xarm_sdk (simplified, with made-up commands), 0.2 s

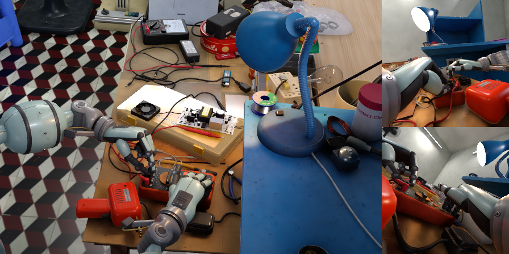R 660 40 35, 67 27 -69, 66 22 72, 0, tips 65 91 85, 23 60 117, 6 63 123, -12 58 117. L 618 157 52, -2 -78 -63, -58 52 -63, 0, tips 16 -40 124, 16 -57 126, 7 -45 62, -11 -44 56. Camera -59 -654 1029, 55 55 -62, 74 -67 6
right.set_servo_cartesian([659.6, 39.9, 35.3, 134.0, -1.7, 110.3])
right.set_gripper_position(0)
right.move_thumb(64.7, 90.7, 85.4)
right.move_index(22.6, 60.4, 117.1)
right.move_middle(5.6, 63.1, 123.5)
right.move_ring(-12.4, 58.1, 117.4)
left.set_servo_cartesian([617.8, 157.1, 52.3, -135.0, -27.7, -156.7])
left.set_gripper_position(0)
left.move_thumb(15.8, -39.8, 123.8)
left.move_index(16.4, -56.9, 126.0)
left.move_middle(6.9, -45.4, 62.5)
left.move_ring(-10.7, -43.6, 55.8)

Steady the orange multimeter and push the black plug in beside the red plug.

right.set_servo_cartesian([659.8, 39.2, 30.2, 134.5, -2.0, 110.2])
right.set_gripper_position(1)
right.move_index(22.3, 61.0, 117.1)
right.move_middle(5.0, 60.8, 122.9)
right.move_ring(-12.5, 56.3, 117.2)
left.set_servo_cartesian([618.3, 156.8, 50.8, -135.0, -27.8, -156.7])
left.move_thumb(15.8, -40.3, 122.8)
left.move_index(16.9, -53.4, 124.0)
left.move_middle(6.9, -43.9, 65.0)
left.move_ring(-10.2, -42.1, 58.8)
